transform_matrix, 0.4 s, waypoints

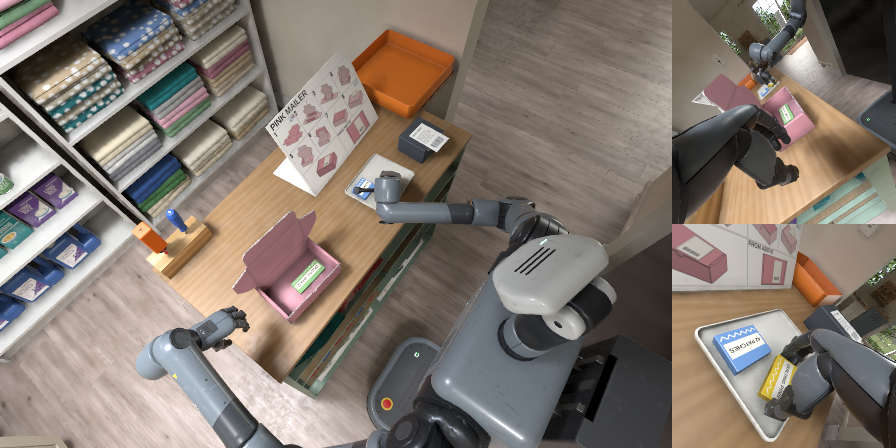R 512 -368 882, 0 0 -100, 39 -92 0, 65, tips 17 6 124, 27 88 125, 6 89 125, -16 83 121. L 563 268 991, 0 -12 -99, 9 99 -12, 34, tips 17 -21 124, 26 -72 125, 6 -72 124, -15 -72 121. Base. Camera 181 250 1970, 32 -35 -88, -80 -59 -6
right matrix: 0.922 0.387 0.002 0.512 0.387 -0.922 -0.003 -0.368 0.000 0.003 -1.000 0.882; gripper: 0.065; thumb: 0.017 0.006 0.124; index: 0.027 0.088 0.125; middle: 0.006 0.089 0.125; ring: -0.016 0.083 0.121
left matrix: -0.996 0.093 -0.002 0.563 0.093 0.988 -0.122 0.268 -0.009 -0.122 -0.993 0.991; gripper: 0.034; thumb: 0.017 -0.021 0.124; index: 0.026 -0.072 0.125; middle: 0.006 -0.072 0.124; ring: -0.015 -0.072 0.121
base: 0.000 0.000 0.000

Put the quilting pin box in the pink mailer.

right matrix: 0.895 0.447 0.002 0.511 0.447 -0.895 -0.002 -0.356 0.001 0.003 -1.000 0.974; gripper: 0.051; thumb: 0.018 0.020 0.124; index: 0.026 0.080 0.125; middle: 0.006 0.083 0.124; ring: -0.016 0.082 0.121
left ring: -0.015 -0.073 0.121
